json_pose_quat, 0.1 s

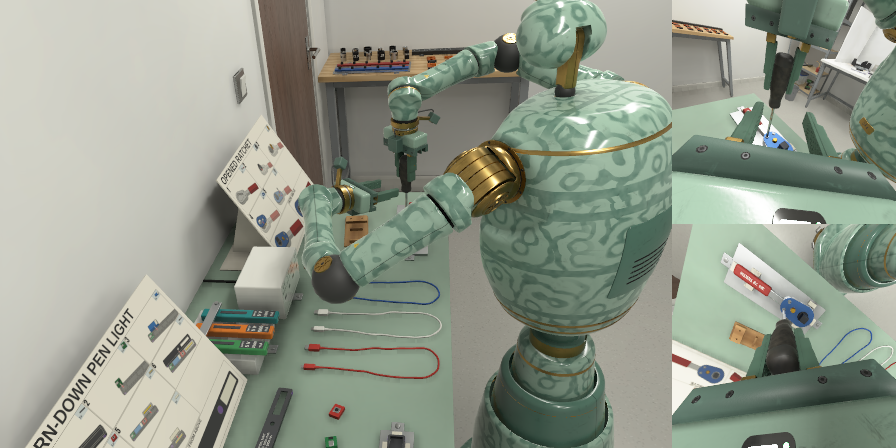R 442 65 187, 0 0 -100, -100 -4 0, 29. L 429 148 182, -1 -98 -17, -100 0 1, 56. Base. Camera -564 984 875, 71 -48 -52, -60 -80 -8
{"right": {"position": [0.442, 0.065, 0.187], "rotation": [0.000, 0.721, -0.693, 0.000], "gripper": 0.029}, "left": {"position": [0.429, 0.148, 0.182], "rotation": [0.457, 0.542, -0.541, 0.452], "gripper": 0.056}, "base": [0.000, 0.000, 0.000]}

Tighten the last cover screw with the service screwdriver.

{"right": {"position": [0.443, 0.064, 0.191], "rotation": [0.000, 0.715, -0.699, 0.000], "gripper": 0.000}}
